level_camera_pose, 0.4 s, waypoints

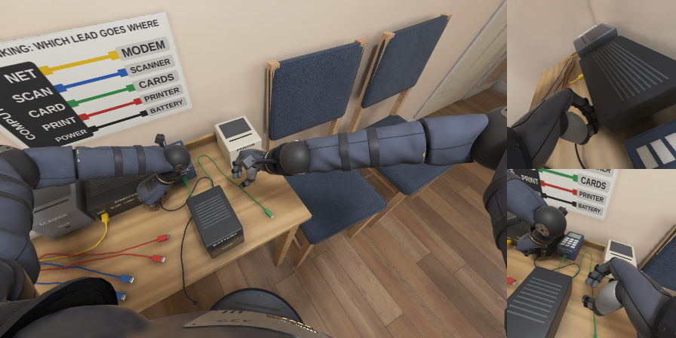R -38 523 339, -38 91 -17, -41 0 91, 20, tips 15 29 124, 24 64 125, 7 65 126, -10 40 66, -21 39 60. L -322 645 350, -9 99 14, 87 1 50, 7, tips 14 -36 123, 22 -57 125, 7 -58 124, -10 -43 56, -22 -42 51. Base. Head 9 54. Camera 686, 0 81 58, 100 0 0
R490631335462591483459500591020t500500500i500500500m500500500r500500500l500500500 L420661337491599514587501550007t500500500i500500500m500500500r500500500l500500500 B500500500 E500500

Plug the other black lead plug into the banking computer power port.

Ri499500501m501500500 L419661341491598515586500551000t505471487i498517492m499514493l501500500
